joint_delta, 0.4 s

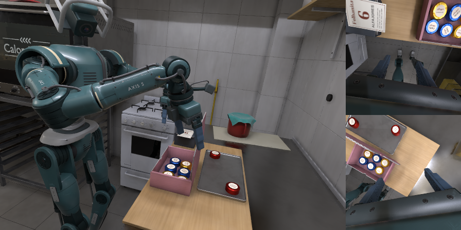R joints 79 39 -56 75 77 -94 -12, 601 -245 288, 25 22 -94, 67 -74 1, 100. L joints 74 38 -72 108 82 -100 62, 425 136 195, -2 -3 -100, -9 -100 3, 63. Torso joints 495. Base. Camera 672 -794 529, -22 93 -31, 96 26 10

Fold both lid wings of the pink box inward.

R498461487450480526481452 L520515504448443594311497 B500500500
